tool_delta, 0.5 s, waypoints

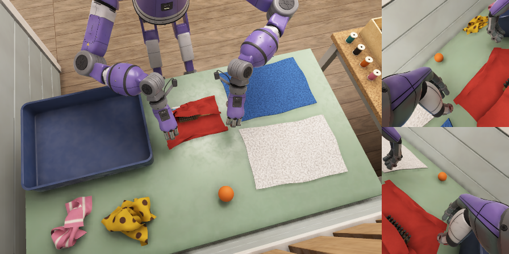R -74 965 374, 1 100 0, 39 -1 -92, 32, tips 15 23 124, 21 70 125, 4 70 125, -13 70 122. L 164 964 422, 0 100 0, 2 0 100, 21, tips 15 -29 125, 21 -65 126, 4 -65 126, -13 -65 122. Base. Camera 1040, 1 93 37, 100 -1 0

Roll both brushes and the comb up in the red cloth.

R572393510501500507502t500499500i500501500m500501500r500501500 L502573504499500539500t500500500i500500500m500500500 B500500500
